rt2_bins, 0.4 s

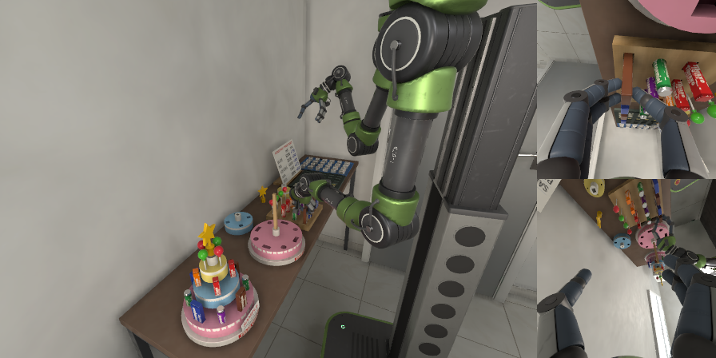R 409 -439 1262, 31 53 -79, -87 50 0, 100, tips 0 -59 146, 12 58 147, -12 58 147. L 363 -165 915, -9 -50 -86, 98 -18 0, 11, tips 0 15 146, 12 -14 147, -12 -13 147. Base. Camera 172 773 1514, 32 -85 -42, -94 -34 -5

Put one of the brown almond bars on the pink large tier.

0 128 128 128 128 128 128 53 128 128 128 128 128 128 128 128 128 128 129 150 128 128 130 255 128 122 124 128 131 126 128 130 126 128 128 128
